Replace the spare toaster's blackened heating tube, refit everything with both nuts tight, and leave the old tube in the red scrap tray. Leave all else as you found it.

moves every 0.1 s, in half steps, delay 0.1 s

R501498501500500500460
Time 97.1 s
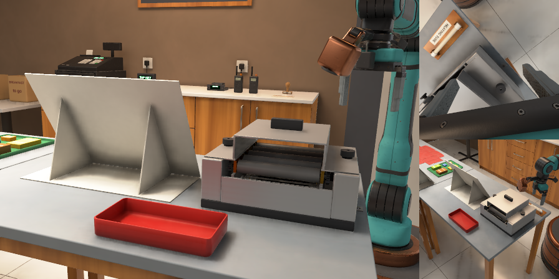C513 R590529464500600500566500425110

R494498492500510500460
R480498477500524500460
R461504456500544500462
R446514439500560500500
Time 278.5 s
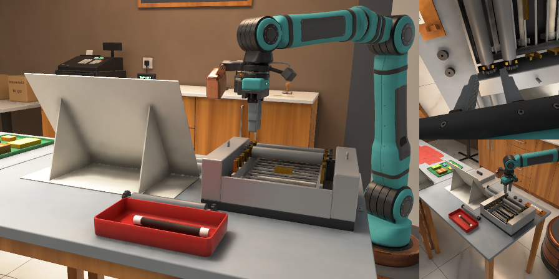C513 R529548486501600499468500405037

R405524587
R406530584
R408538584
R416554577
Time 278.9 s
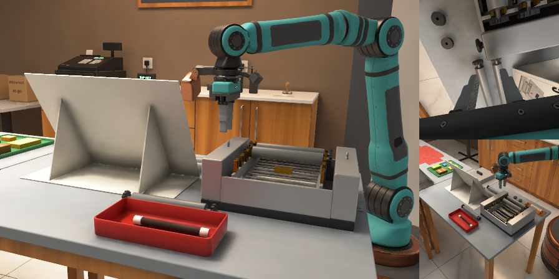C513 R510552503501600499468500405037

R426566567
R452572546
R476568523
R496546506
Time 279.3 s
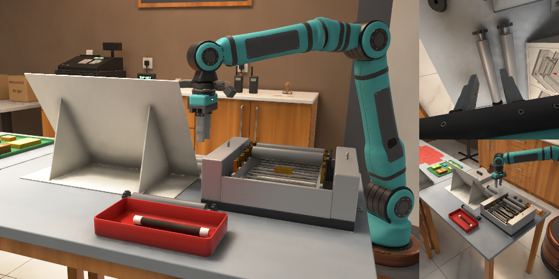C513 R496563516501600499468500405037

hold
hold
hold
hold
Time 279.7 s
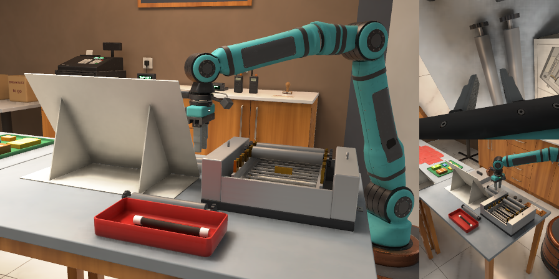C513 R495569516500600500468500405037

hold
R504498499
hold
R504496499
R504496499
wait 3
R503514501
R502532499
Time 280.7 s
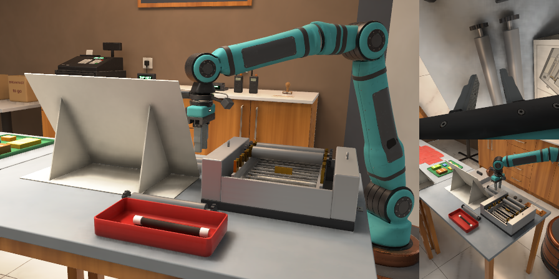C513 R495569516500600500468500405037

R502546499500502500500
R502546499
R503538501
R503530501
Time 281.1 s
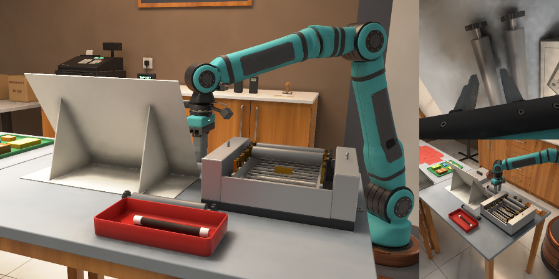C513 R495577516501600500467500406037

R502516499
hold
hold
R502496499501500502463
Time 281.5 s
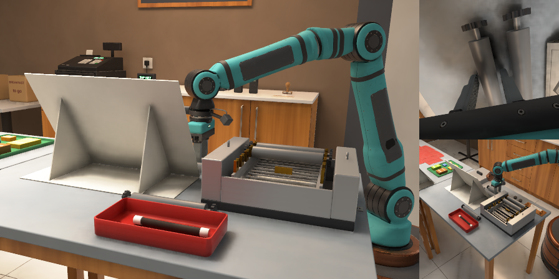C513 R495581516501600500467500406037

hold
hold
hold
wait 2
R503474501
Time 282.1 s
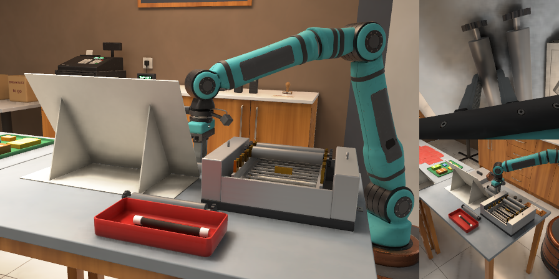C513 R495581516500600500467500406027

R503446501
R504408499
R508384493
R517370483
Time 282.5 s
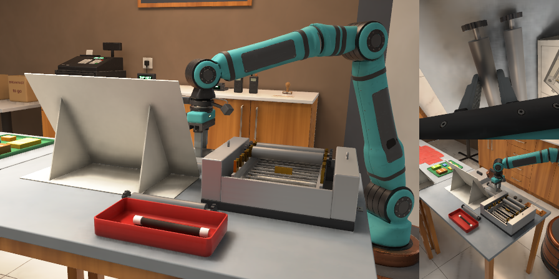C513 R495571516500600500467500406027

R528368471
R543380453
R555394438
R568412423
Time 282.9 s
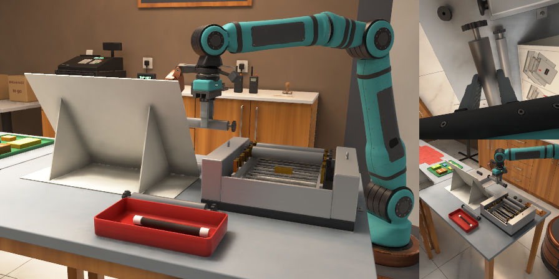C513 R500549510500600500467500406027

R578426415
R586446406
R589458403
R592472400
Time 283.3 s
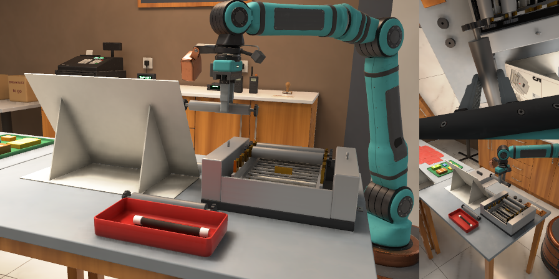C513 R514537495500600500467500406027

R591482398
R593492397
R591498398
R592510400
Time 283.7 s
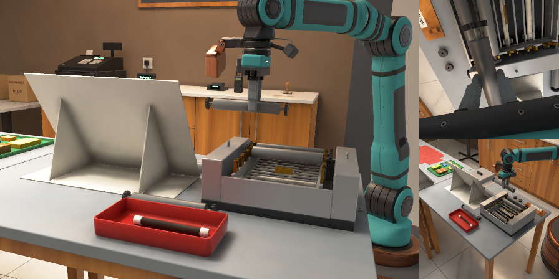C513 R530534477499600501467500406027

R589524403
R581550412
R567572425
R543582453
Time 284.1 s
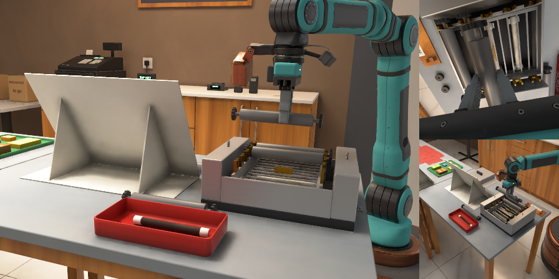C513 R545540460499600501467500406027

R521578476
R507550495
hold
hold
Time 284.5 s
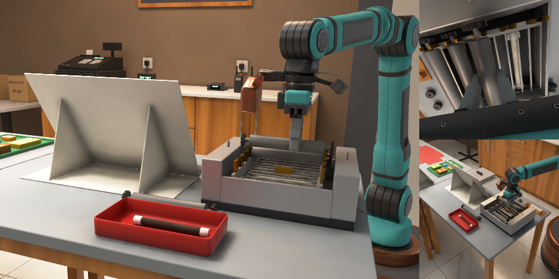C513 R549552455500600500467500406027

hold
R501498502
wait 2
R499498503
hold
R499498504
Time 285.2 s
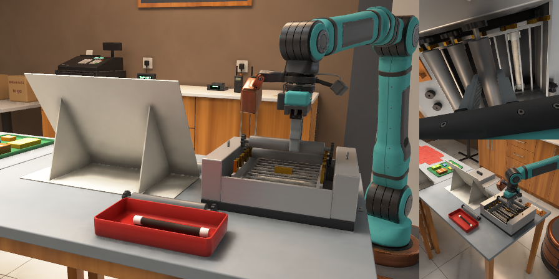C513 R549552455500600500467500406027

hold
hold
hold
hold
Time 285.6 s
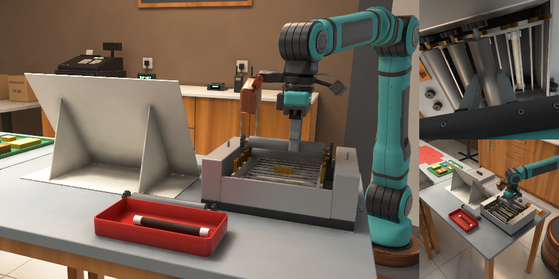C513 R548553455500600500467500406027

R500512500
R500526500
R500538500
R500534500
R501526502
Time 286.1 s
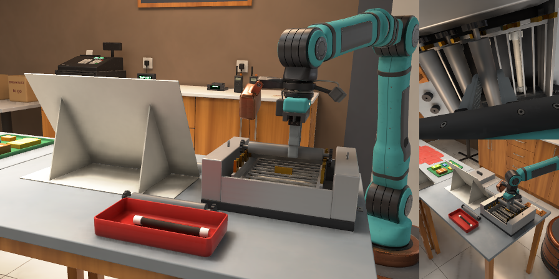C513 R548557455500600500467500406027

R501518502
hold
hold
hold
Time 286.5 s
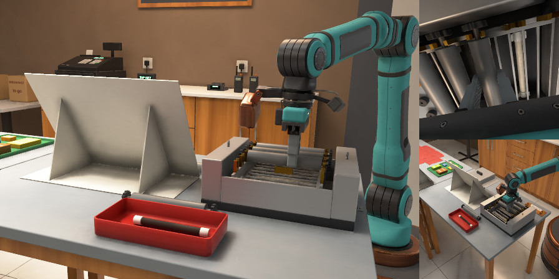C513 R548561455500600500467500406027

R503498501500500500510
hold
hold
hold
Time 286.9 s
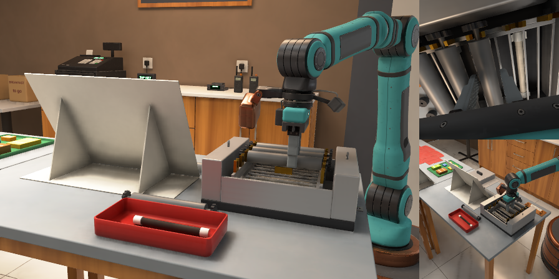C513 R548561455500600500467500406037

hold
hold
R501470502
R496442506
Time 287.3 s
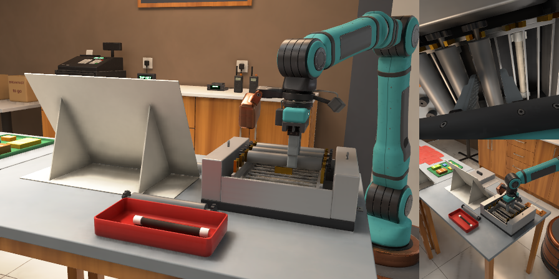C513 R548561455500600500467500406037

R474422524
R448426546
R422450568
R409472579
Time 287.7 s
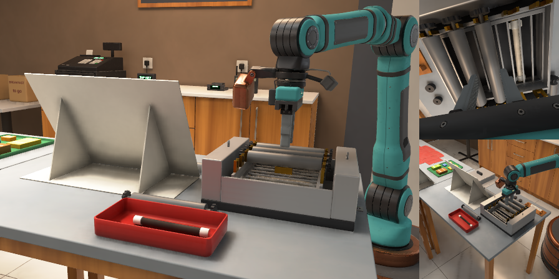C513 R543549460500600500467500406037

R403494585
R401502586
R403512587
R403516587
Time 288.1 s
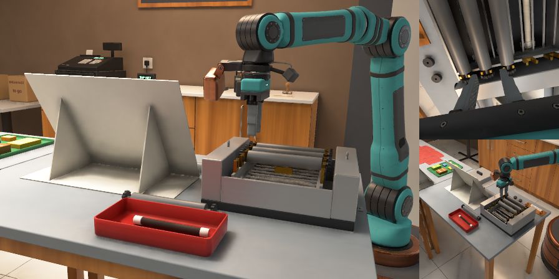C513 R525548474501600500467500406037

R404518584
R402522585
R406530582
R407538581
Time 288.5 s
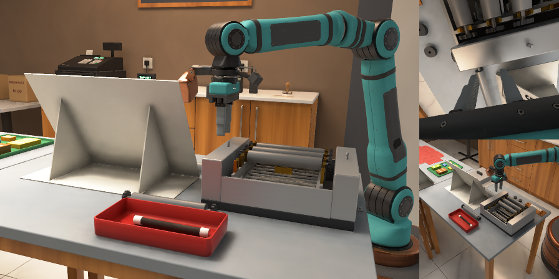C513 R508552489501600500467500406037

R416552574
R426566566
R452572544
R476568523
